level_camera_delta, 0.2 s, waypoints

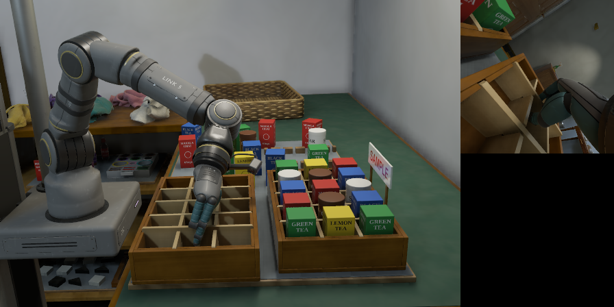R -67 360 682, -28 93 -23, -4 -26 -97, 9, tips 13 24 105, 13 54 106, 5 37 63. Base. Camera 415, -1 31 95, 100 4 0

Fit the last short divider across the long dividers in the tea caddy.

R499514499500501500499t500499500i501501500m500500502 B500501500
